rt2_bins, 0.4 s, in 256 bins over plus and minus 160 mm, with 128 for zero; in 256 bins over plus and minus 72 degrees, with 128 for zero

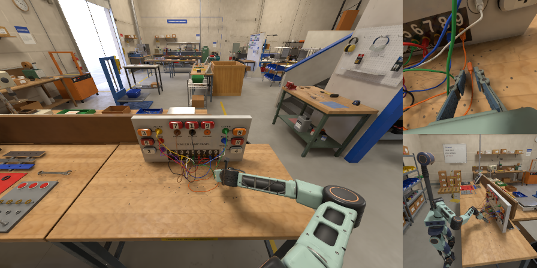R 590 25 31, 69 8 -71, 12 -99 1, 26. Base. Head 0 34. Camera 9 135 729, 83 0 -56, 0 -100 0

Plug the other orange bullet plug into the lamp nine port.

0 142 128 125 128 128 124 207 128 128 128 128 128
